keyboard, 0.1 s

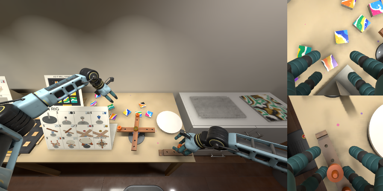R 195 573 205, -43 88 20, 41 -1 91, 40, tips 19 -28 131, 19 28 131, -19 19 134, -19 -19 134. L -221 463 475, 24 94 24, 70 0 -71, 42, tips 19 29 131, 19 -29 131, -19 -28 131, -19 28 131. Base. Head 0 43. Camera 697, 0 68 73, 100 0 0

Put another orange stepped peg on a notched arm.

R> a22 r7 x1
